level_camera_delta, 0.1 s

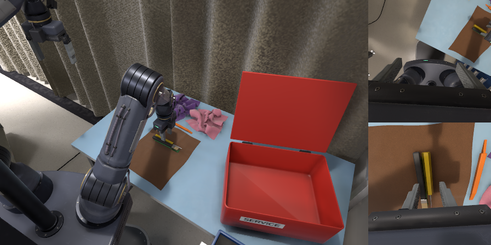R -81 817 712, 1 100 0, 54 0 84, 39. L -433 418 712, 0 100 0, 98 0 -18, 110. Base. Camera 868, 0 72 70, 100 0 0

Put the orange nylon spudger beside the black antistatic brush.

R515493525500502500497 L500500500 B500500500
